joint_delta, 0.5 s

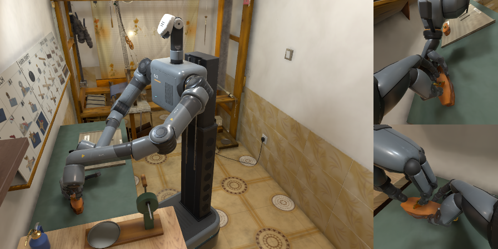R joints 32 21 -54 76 14 -42 87, 640 10 33, 5 54 -84, 97 -23 -9, 21, tips 17 17 123, 25 64 125, 6 45 64, -14 43 56. L joints 59 33 -62 61 108 -56 -66, 636 61 79, 0 -9 -100, -6 99 -9, 27, tips 17 -25 123, 25 -68 124, 6 -69 125, -13 -41 67. Torso joints 707. Base. Camera 770 1007 872, -55 -69 -47, -79 61 2

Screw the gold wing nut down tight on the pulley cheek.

R501498500497500500500485t504521496i498480493m500500500r500500500 L487585475594448542617500t500500500i500500500m500500499r500500500
